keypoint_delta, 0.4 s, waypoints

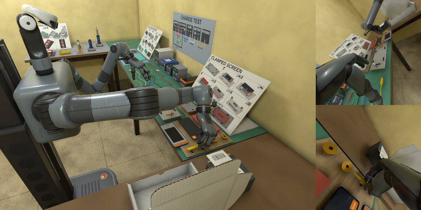R 191 565 554, -32 94 -13, 37 0 -93, 3, tips 16 35 123, 24 54 124, 6 53 124, -14 43 57. L -110 478 1047, 22 97 -6, -81 21 54, 96, tips 21 10 123, 29 -107 123, 6 -108 125, -13 -40 72. Base. Camera 1398, 0 55 84, 100 0 0

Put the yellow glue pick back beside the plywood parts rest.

R500501500499501504502501496t500499500i500502500m500502500r500500500 L501500500520495486479506514t496483501i499516502m500516500r500499496 B500500500
